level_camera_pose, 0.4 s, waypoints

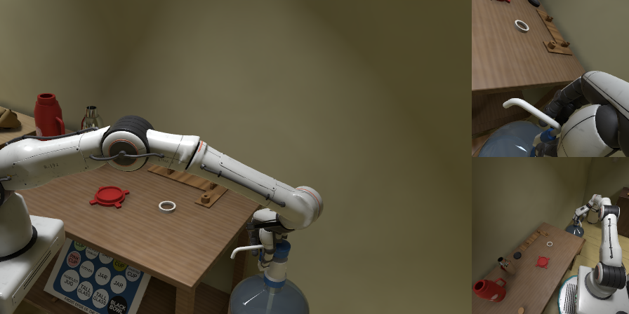R 158 803 960, 2 100 2, -25 -1 97, 27, tips 21 42 176, 35 89 178, 8 92 178, -14 59 83, -31 58 75. Base. Camera 877, 5 46 89, 99 -10 0
R539701490502600502475499597027t500500500i500500500m500500500r500500500l500500500 B500500500

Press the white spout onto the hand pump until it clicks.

R538684490502600502475499597044t500492500i499511500m500507500r500499508l501498508
